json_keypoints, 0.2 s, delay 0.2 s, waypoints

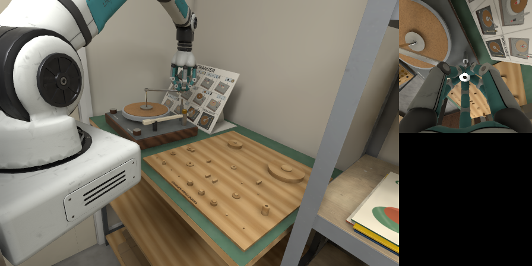R 729 185 202, 0 0 -100, -23 -97 0, 15, tips 0 -16 146, 14 -5 145, 9 12 145, -9 12 145, -16 -5 146. Base. Camera -91 -349 436, 81 43 -41, 50 -86 8
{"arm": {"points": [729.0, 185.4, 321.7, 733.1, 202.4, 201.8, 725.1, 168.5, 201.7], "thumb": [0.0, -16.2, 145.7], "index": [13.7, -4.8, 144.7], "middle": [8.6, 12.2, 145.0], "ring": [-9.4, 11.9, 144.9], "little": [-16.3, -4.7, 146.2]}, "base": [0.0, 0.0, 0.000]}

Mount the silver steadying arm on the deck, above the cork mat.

{"arm": {"points": [729.2, 184.6, 314.5, 731.0, 194.6, 194.5, 727.4, 174.2, 194.5], "thumb": [-1.0, 3.8, 132.7], "index": [-9.3, 0.4, 128.8], "middle": [-7.1, -6.9, 128.1], "ring": [5.6, -6.5, 129.0], "little": [13.7, 0.3, 124.2]}, "base": [0.1, 0.3, 0.000]}
